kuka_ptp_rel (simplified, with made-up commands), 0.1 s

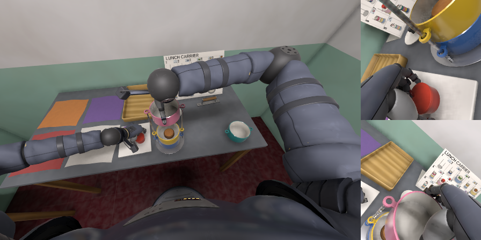R joints 94 19 -89 120 57 -97 99, 453 10 286, 1 1 -100, 100 0 1, 96, tips 15 -24 117, 22 111 122, 4 109 124, -12 106 122, -28 103 103. L joints 66 54 -105 113 26 -40 47, 473 173 35, 9 11 -99, -77 64 0, 50, tips 15 -2 124, 15 -91 126, 6 -43 74, -10 -40 66, -22 -39 60. Torso joints 735. Base. Head -9 54. Camera 122 -11 657, 58 -9 -81, -15 -99 0

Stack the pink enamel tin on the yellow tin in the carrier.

R: PTP_REL {A1 -0.28, A2 0.00, A3 -0.25, A4 0.06, A5 -0.39, A6 0.11, A7 0.15}
L: GRIP(50.1)
